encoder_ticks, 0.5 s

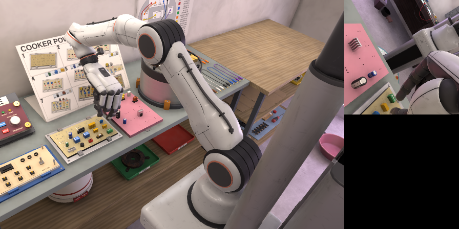R joints -3 49 68 -48 135 107, 582 35 69, -15 26 -95, -94 -34 5, 6, tips 21 47 176, 23 86 178, 9 63 105, -14 58 93, -31 56 84. Torso joints 471. Base. Camera -111 488 780, 49 -60 -64, -69 -71 15
2018,2608,2817,1502,3582,3267,6,21,47,176,23,86,178,9,63,105,-14,58,93,-31,56,84,471,0,0,2048

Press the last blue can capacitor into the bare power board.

2045,2585,2869,1388,3547,3068,5,21,47,176,23,86,178,9,62,105,-14,57,94,-30,55,84,471,0,0,2048
